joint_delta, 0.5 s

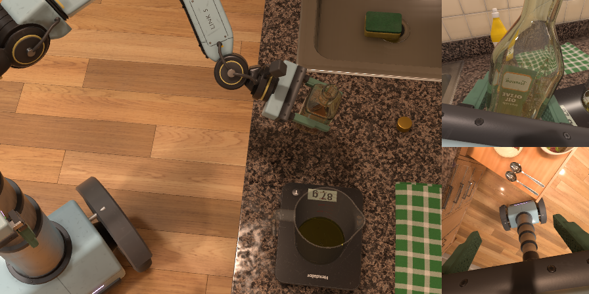R joints 136 4 -108 66 -43 98 -122, 422 3 422, 0 0 -100, 0 -100 0, 110. L joints 8 104 -42 109 -12 -45 108, 444 650 172, 80 54 -26, 46 -83 -31, 61. Torso joints 350. Camera 860 122 1314, -38 24 -89, 61 79 -5

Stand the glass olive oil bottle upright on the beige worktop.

R500501500502500500500500 L582494357472305486808490
